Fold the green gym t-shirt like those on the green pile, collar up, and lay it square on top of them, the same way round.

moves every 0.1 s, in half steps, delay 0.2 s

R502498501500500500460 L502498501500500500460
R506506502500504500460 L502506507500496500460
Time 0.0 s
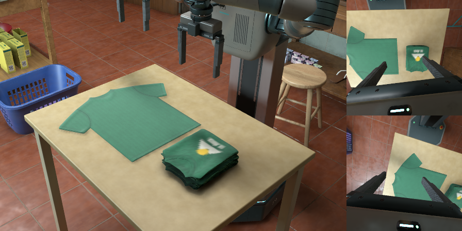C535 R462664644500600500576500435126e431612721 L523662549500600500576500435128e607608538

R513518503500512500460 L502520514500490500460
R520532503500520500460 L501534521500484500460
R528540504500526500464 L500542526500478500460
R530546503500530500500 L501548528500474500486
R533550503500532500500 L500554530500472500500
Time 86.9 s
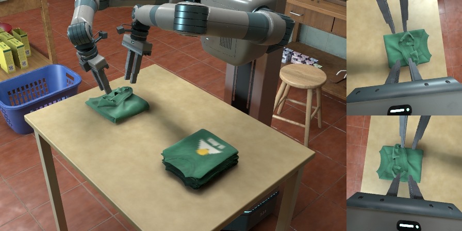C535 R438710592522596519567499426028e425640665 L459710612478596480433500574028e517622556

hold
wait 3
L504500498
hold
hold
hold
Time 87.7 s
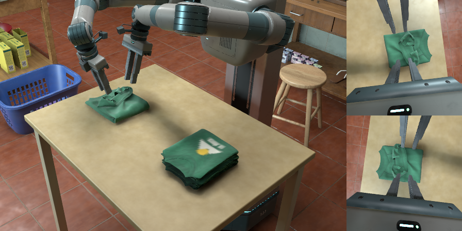C535 R438710592522596519567499426028e424640665 L459710611478596481433500574028e517622556

hold
R507504500503500500500 L502504501
R511512499 L502512504499500502500
R520526497504500498500 L501524506496500505500
R524536495505500496500 L500534507495500506500
R528546496506500495500 L500542507495500506500
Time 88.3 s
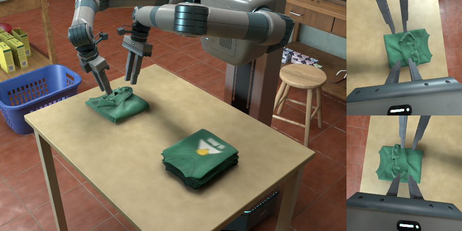C535 R439712592523595520567500426028e425641664 L459712612478595480433500574028e516623556

R526550495 L498548509496500505500
R522550497504500495500 L500548507496500505500
R517546498 L501546506
R510540500 L503542502
R506534499 L503536502
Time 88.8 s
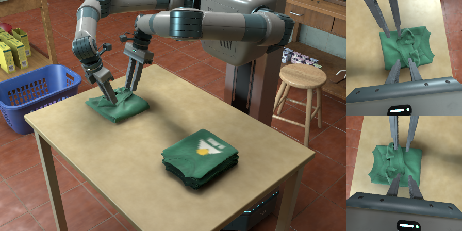C535 R444723591526594524567500426028e426648660 L458723613474594477433500574028e513628559

R502528501 L504530501e494518501
R499522502 L503524500
R499516502499500502500 L504516498
R498508503 L503510500
R495504506 L498504503
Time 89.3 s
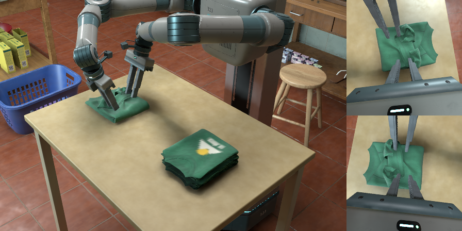C535 R443728591526594523567500426028e426652660 L458729613474594477433500574028e511632559

R490502510 L494502508
R486500515 L489500514
R484500518 L487498517
R483498519 L485498519
R479498521 L484498521
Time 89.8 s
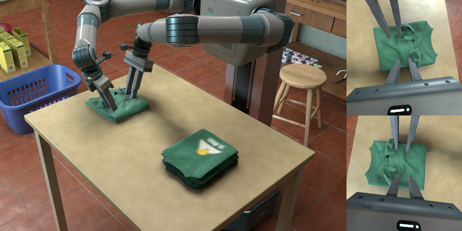C535 R441729593526594523567500426028e425652662 L457729615474594477433500574028e510633561

R477500523 L483500522
R476500524 L480500523
R475500526 L480500525
R474498528 L479498524
R472498529e493494520 L478498526
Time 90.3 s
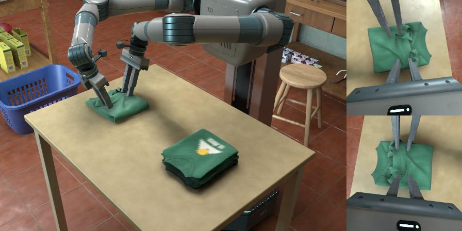C535 R435729599526594523567500426028e423652667 L452730620474594477433500574028e507634566

R472500529e493498520 L478498526
R471500528e493498522 L478500529
R471500528 L476500527
R471498528 L476500527
R472498529 L478500526
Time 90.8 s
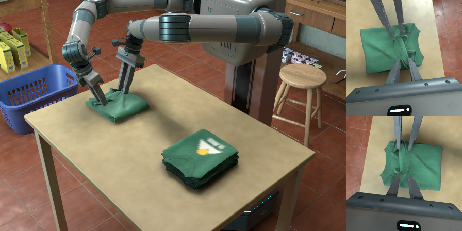C535 R429730604526594523567500426028e421652672 L447730625474594477433500574028e504636572

R472498529 L479498527
R474500528 L479498527
R474500528 L479498527
R475500526 L480500525
R476498524 L480500523
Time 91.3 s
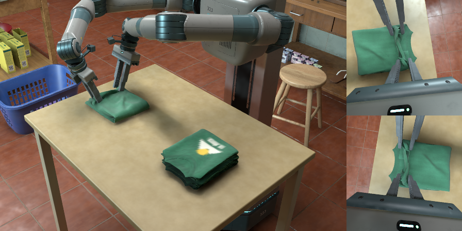C535 R423730611526594523567500426028e419652677 L442730631474594477433500574028e501637578

R476498524 L481500521
R479498521 L483498519
R481500521 L485498519
R484500518 L487498517
R485498516 L489498514
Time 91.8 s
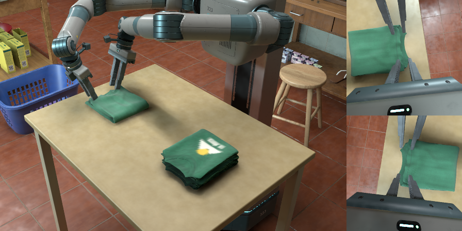C535 R418730615526594523567500426028e418652681 L438730635474594477433500574028e499639583

R490492513 L491492511
R494482508 L494484508501500498500
R499470504 L498470506
R502458501499500502500 L500458503
R505450496498500503500 L505450496501500498500
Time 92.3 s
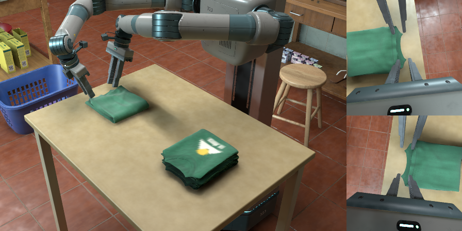C535 R415729617526594523567500426028e417651684 L436729637475594477433500574028e498639585

R512446491 L513446490
R520446480e505468484 L523448480504500498500e518464471
R528450466499500502500 L533450467e523464457
R538454454498500503500 L543454455502500497500e529464446
R546460447 L552460449502500497500
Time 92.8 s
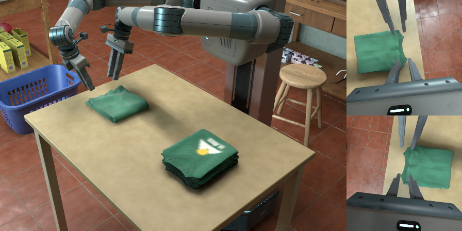C535 R418718614524595522567500426028e418645683 L439718634476595479433499574028e501632581

R548466444498500503500 L556466444
R550472442 L558472444502500497500
R547476443499500502500 L556478444
R543480447499500502500 L551482451
R535486458 L541488461
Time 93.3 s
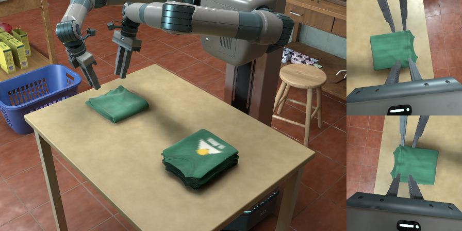C535 R427711602522595521567500426028e421642674 L450711623477595480433499574028e508626568

R526490472499500502500 L531490473
R517494485 L519494485
hold
R504498498
hold
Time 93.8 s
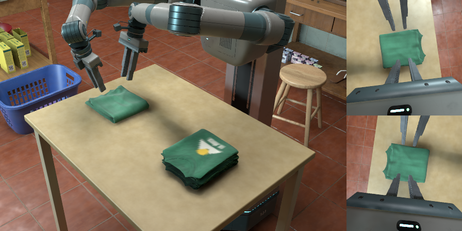C535 R431710597522596520567500426028e423641669 L455710618478595480433500574028e512624562

hold
R506500495500500500511 L506500495501500498511
R512502491 L510502490503500500500
R518504483500500503500 L518504483
R525506477502500504500 L525506477503500502500
R533508467504500505500 L532510469505500504500
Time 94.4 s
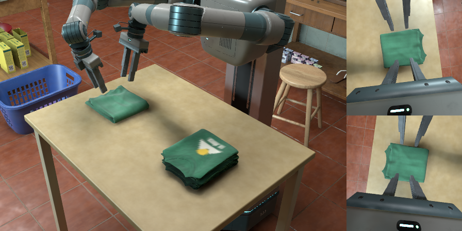C535 R433711595521596520567501426039e423641667 L456711616478596481433499574039e513624560

R539512462506500505500 L539512462506500505500
R543516457508500506500e531502433 L543516457508500506500
R544520456508500506500 L544520456508500506500
R544522456507500508500 L545524454508500506500
R544526456505500506500 L546526457506500505500
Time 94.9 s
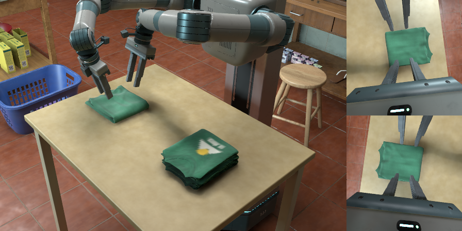C535 R440714588518595524567506426039e428641657 L463714609475596485433494574039e521626549

R540530458505500506500 L542530459505500506500e546524444
R536532462504500505500 L538532464e539526452
R530536470504500505500 L530536470505500504500e533528460
R525538477 L525538477503500502500e527534465
R518540483503500502500 L518540483503500502500e518530476
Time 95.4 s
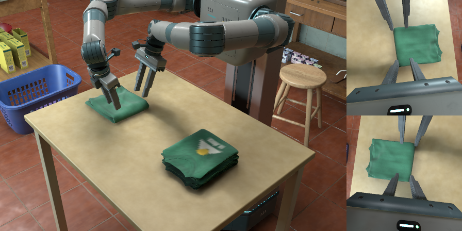C535 R447720580514595528567512426039e434644646 L471720601471595489434488574039e530631538

R513540487 L513540490e511532483
R508538493 L509538495
R504536498 L504536498
R502532501 L502532501
R500528503 L500528503
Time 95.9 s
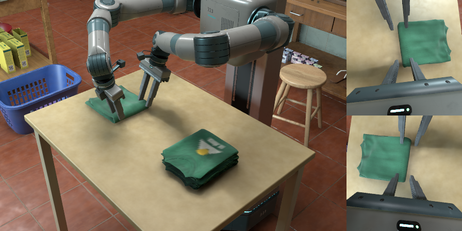C535 R450729577513595530566514426039e437650641 L473729598470595491434486574039e532637534

R499520504 L500520503
R499512504 L500514503
R500506503
L500502503
hold
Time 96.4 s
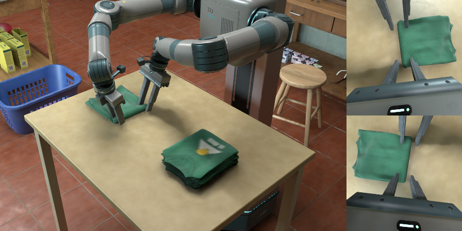C535 R450733577513595529566514426039e437652641 L473733598470595490434486574039e531641534

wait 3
R500498503 L500500503
hold
hold
R502500504 L500500503
R502502504 L499502502
R502504504 L499504502
R502506504
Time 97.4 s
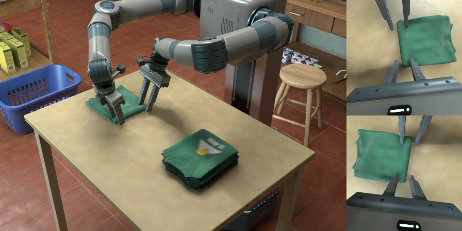C535 R450733578513595529566514426039e437653641 L473733599470595490434486574039e530641535

R502506504 L500504500
R502506504 L500504500
R502506504 L500506500
R502506504 L499506502
hold
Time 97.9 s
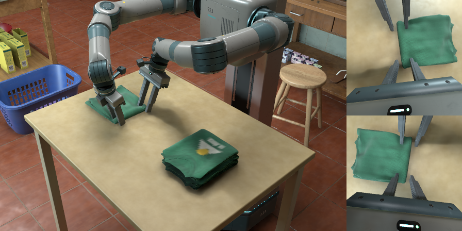C535 R450734578513595529566514427039e437653642 L472734599470595491434486574039e530642535

hold
R502504504500500500500
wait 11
R500504507 L498502503500500500500
R498504509502500501495 L496502505502500501495
R495502509503500502500 L495504506503500502500
R495502509505500504494 L494502508504500505491
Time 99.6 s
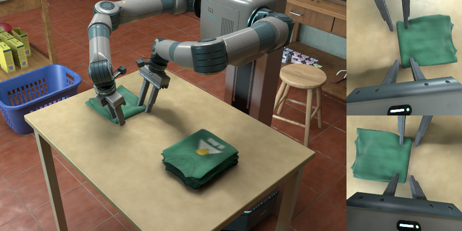C535 R449735578512595530566514427034e437653642 L472734599469595492434485574034e530643535

R495502509505500504500 L495502506504500505500
R497504508506500505495 L496502505505500506495
R495504509508500506500 L495504506506500505500
R497504508510500507495 L495504506508500506495
R495502509511500509500 L495502506510500507500
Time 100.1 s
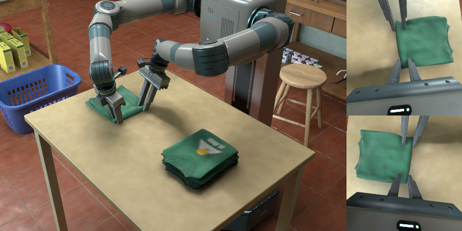C535 R449734579509594533566519427025e438653640 L471734600466594495435481573024e532645533

R495502509511500509494 L495502506510500510494
R495502509510500507500 L495502506510500510500
R495502509507500508495 L496502505507500508495
L495502506505500504500
R495502506503500502496 L496502505502500501496
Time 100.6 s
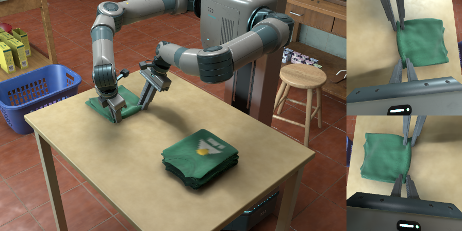C535 R448734580504592539565528429011e441652637 L470734601460592501436472571011e535648530

hold
R498504506500500500500
L500504503
hold
L498504503
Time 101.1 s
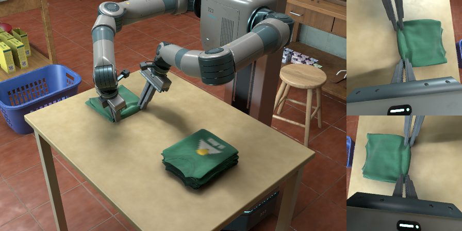C535 R448734581503592540564529429009e441652637 L470734601460592501436471571008e536649529

hold
hold
L500504503
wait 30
L499506502
hold
L500504503
hold
hold
hold
L498506503
hold
L500504503
L500504503
hold
hold
hold
hold
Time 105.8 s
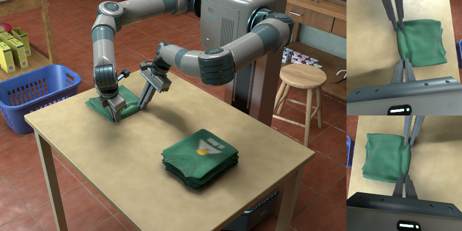C535 R447734581503592540564529429009e441652637 L470734601460592501436471571008e536649529

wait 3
R498502503500500500497 L499504502500500500497
L499504502500500500497
L500504503500500500497
L500506503500500500497
R498506506500500500497
hold
hold
R499504504502500501497
hold
hold
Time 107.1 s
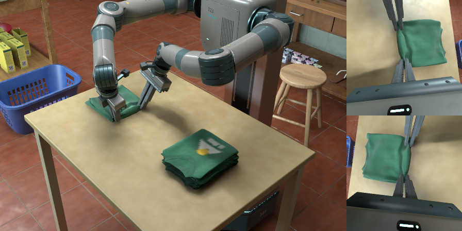C535 R447734581503592540564529429007e441652637 L470734601459591502436470571006e536649529

R499506504500500500500
hold
R498502506 L500502503500500497500
R498498506 L500498503
R496492505 L498492503
R496486505498502499500 L499484504497498498500
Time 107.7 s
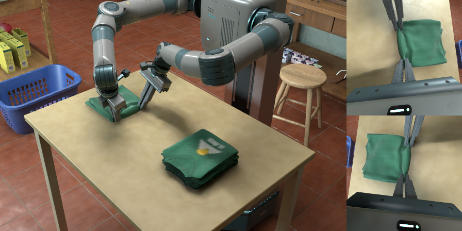C535 R447734581503592540564529429007e441652637 L470734601460592502436471571006e536649529

R497476508497502498500 L498474506
R497468508495500496500 L498466506495500496500
R497460508495500496500 L498460506
R497456508495500496500 L498454506495500496500e491458511
R495450506495500496500 L498450503495500496500e492454514
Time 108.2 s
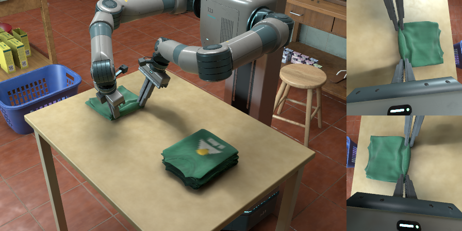C535 R446729582505592538565526428007e439649639 L469729602462592500435473571006e534645531

R495446506495500496500 L496448505494500495500e489450517
R497444508494500495500 L496444505495500494500e492452517
R498442506495500494500 L497442508495500494500e493450520
R498440506495500494500 L498440506493500492500
R498440506495500494500 L499440504492500494500
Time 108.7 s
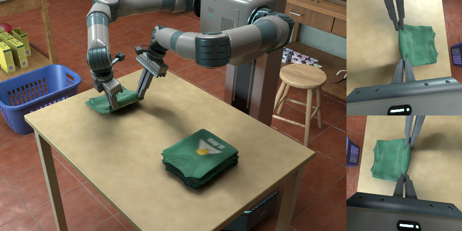C535 R445718583508594535565521427007e436643644 L468718603465594496434478572006e532634534

R499440504494500495500 L499440504492500494500
R499442504492500494500 L499440504492500494500
R500444503492500494500 L500442503492500494500
R502444504493500492500 L502444501493500492500
R503444502495500494500 L502444501492500494500
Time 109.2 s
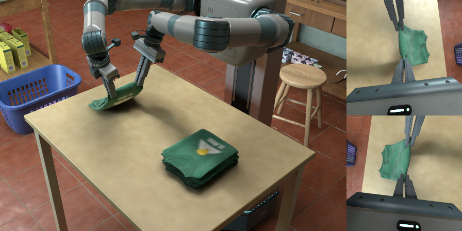C535 R445705583512595530566514426007e434637648 L467705604470595491433486573006e531624539

R503446502495502494500 L504446501492502494500
R504446501494502495500 L504446501494502495500
R506448499494502495500e501474508 L505448496494502495500
R507450498494502495500 L506450495494502495500
R505452496495502494500 L508452493494502495500
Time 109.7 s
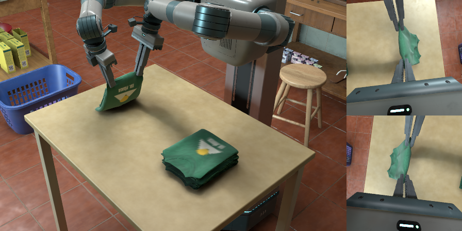C535 R445696583516595526566509425007e433632651 L468695603473595487434491574006e531616542

R506452495494502495500 L509452492494502495500
R506452492494504495500 L510452490495502494500
R509452492495504496500 L511454489496504495500e516472502
R509452489495506496500 L511454486495506496500
R510454487497506498500 L513454483497506498500
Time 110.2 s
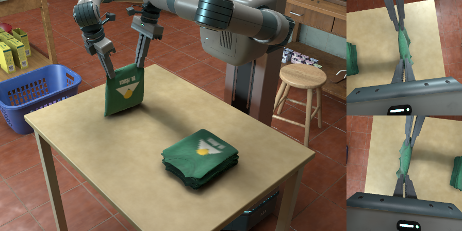C535 R446685582520596521565503424007e434627653 L469685601477596484435497576006e534610544

R509456485497506498500e517478485 L516456479497506498500
R511458483497508498500e521468486 L515456477497508498500
R512458481497508498500e524464486 L518460473497510498500
R511460479498512499500 L519460469497512498500
R513462477498512499500 L521462466498512499500
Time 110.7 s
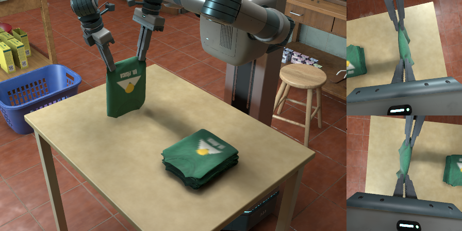C535 R448677579523596519561501421007e437621651 L472677597477596483439499579006e539605542

R514464473498514499500 L522464459498514499500
R516466467498516499500 L524468453498516499500
R518468463497518500500 L525468448498518499500
R518472461499520502500 L527470442500520500500
R520474457499522502500 L529474436500522500500
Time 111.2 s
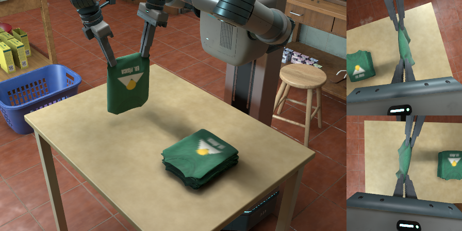C535 R450669572525596515552500414007e442618646 L476669587476596485449500586006e549605536

R521476453500526500500 L532478429500524500500
R523480450500528500500 L531480423498526499500
R523484447500528500500 L532482419500528500500
R523486447500528500500 L532486416500528500500
R523488447498530499500 L533488414500530500500e578538454
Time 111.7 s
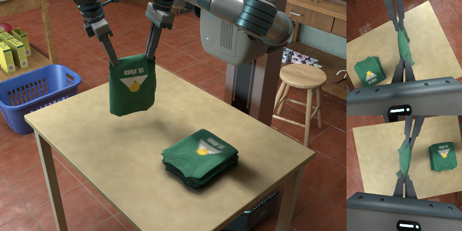C535 R455665561527596510535500406007e449617638 L482665572474596490465500594006e563609525

R525490448497530500500 L532490416498530499500e575532462
R523492450497530500500 L529490419497528500500
R521494453499528502500 L527494425498526499500
R520494455500526500500 L526494430500524500500
R518496461500522500500 L523496437500522500500
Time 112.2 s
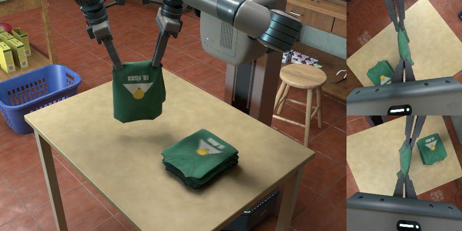C535 R459664550529596504515500401007e457617630 L489664554472596495484500599006e579616517

R516498467500520500500 L519498446500520500500
R513498477499516502500 L515496458499516502500
R509498485499512502500 L509498472498512499500
L507498485498508499500
L503498492
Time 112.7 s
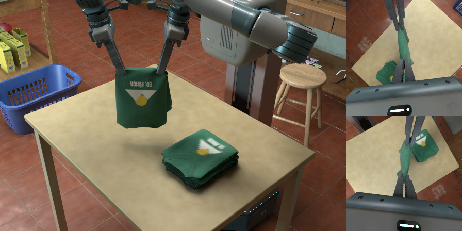C535 R462664543529596501504500400006e465619623 L492663544471596499496500600006e587621514

R502498504500502500500
hold
hold
hold
hold
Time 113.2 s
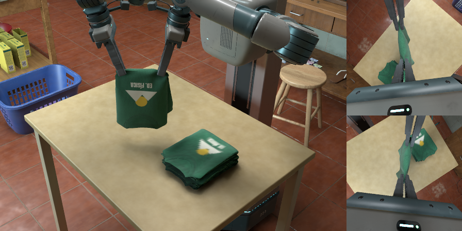C535 R462663542529596501502500400006e467619622 L492663543472596499498500600006e587622514

hold
R501500508 L501496506
R501500511
hold
hold
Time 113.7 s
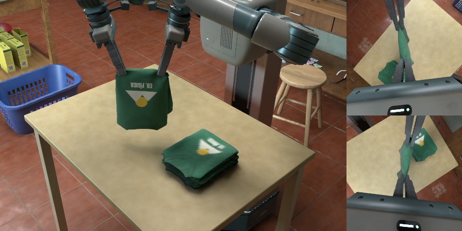C535 R462664543529596501502500400006e466619622 L492663543472596499498500600006e587622514

hold
hold
hold
hold
hold
hold
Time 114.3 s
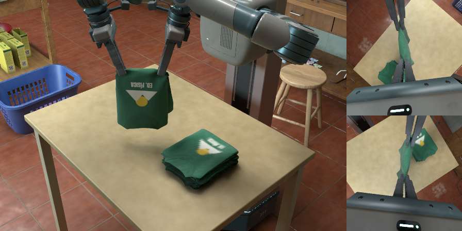C535 R462664543529596501502500400006e465619623 L492663543472596499498500600006e587622514

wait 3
R502498504498502499500 L500498500500502503500
R503500500498504499500 L501498496499504504500
R504500495496508499500 L503500487496508505500
R506502489494512501500 L503500477493512502500
R507502485492516501500 L503502467492516501500
